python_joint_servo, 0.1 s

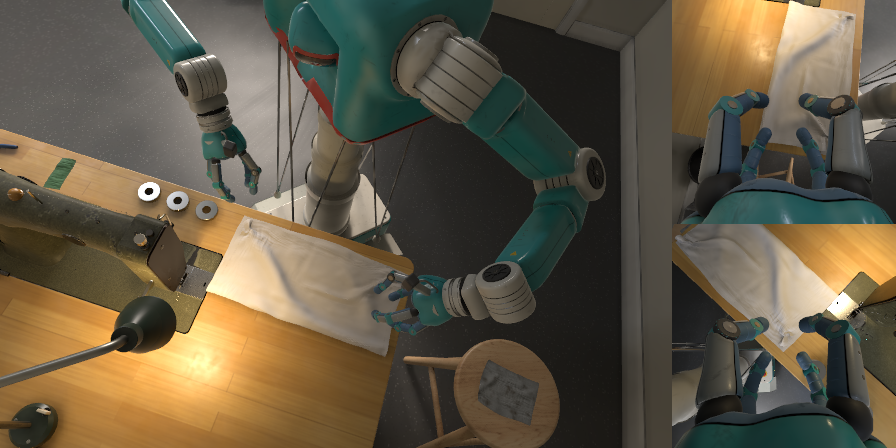R joints 71 16 -79 102 61 -51 149, 325 147 910, 2 61 -79, 68 -58 -44, 48, tips 0 -31 123, 30 0 123, 0 31 123, -31 0 124. L joints -48 33 45 128 -87 75 -101, 182 478 909, 56 -39 -73, 1 -88 48, 48, tips 0 30 123, 30 0 123, 0 -31 123, -30 0 123. Torso joints 474. Camera 414 576 1643, -28 -34 -90, -88 47 9
right.servo_j([1.245, 0.275, -1.373, 1.777, 1.070, -0.891, 2.607])
right.gripper.move(0.048)
right.move_thumb(0.000, -0.031, 0.123)
right.move_index(0.030, 0.000, 0.123)
right.move_middle(0.000, 0.031, 0.123)
right.move_ring(-0.031, 0.000, 0.124)
left.servo_j([-0.843, 0.578, 0.788, 2.240, -1.522, 1.301, -1.765])
left.gripper.move(0.048)
left.move_thumb(0.000, 0.030, 0.123)
left.move_index(0.030, 0.000, 0.123)
left.move_middle(0.000, -0.031, 0.123)
left.move_ring(-0.030, 0.000, 0.123)
torso.move(0.474)

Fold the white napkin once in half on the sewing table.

right.servo_j([1.241, 0.288, -1.370, 1.796, 1.064, -0.890, 2.612])
right.gripper.move(0.052)
right.move_thumb(0.000, -0.035, 0.123)
right.move_index(0.035, 0.000, 0.123)
right.move_middle(0.000, 0.035, 0.123)
right.move_ring(-0.035, 0.000, 0.124)
left.servo_j([-0.861, 0.570, 0.805, 2.241, -1.505, 1.308, -1.783])
left.gripper.move(0.052)
left.move_thumb(0.000, 0.035, 0.123)
left.move_index(0.034, 0.000, 0.123)
left.move_middle(0.000, -0.035, 0.123)
left.move_ring(-0.034, 0.000, 0.123)
